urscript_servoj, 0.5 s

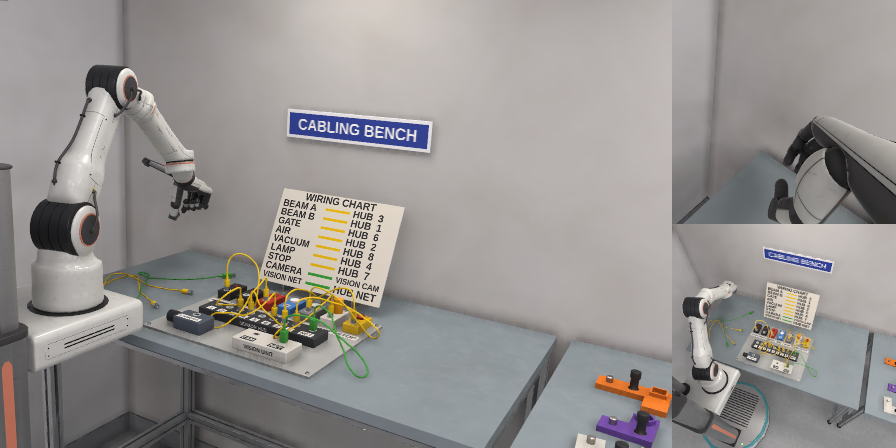R joints -16 26 101 -101 -14 122, 731 287 180, 11 34 -94, 96 22 18, 13, tips 24 42 155, 25 91 156, 9 62 105, -14 57 94, -30 56 84. Torso joints 573. Base. Camera -871 -1197 671, 85 47 -22, 50 -87 6
servoj([-0.2835, 0.4592, 1.7630, -1.7714, -0.2369, 2.1278])
rq_move(231)
set_thumb([0.024, 0.042, 0.155])
set_index([0.025, 0.091, 0.156])
set_middle([0.009, 0.062, 0.105])
set_ring([-0.014, 0.057, 0.094])
set_little([-0.030, 0.056, 0.084])
set_torso([0.573])
set_base([0.000, 0.000, 0.0000])

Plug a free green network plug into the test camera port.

servoj([-0.3302, 0.5305, 1.6584, -1.7229, 0.2954, 2.1121])
set_index([0.025, 0.091, 0.157])
set_ring([-0.014, 0.057, 0.093])
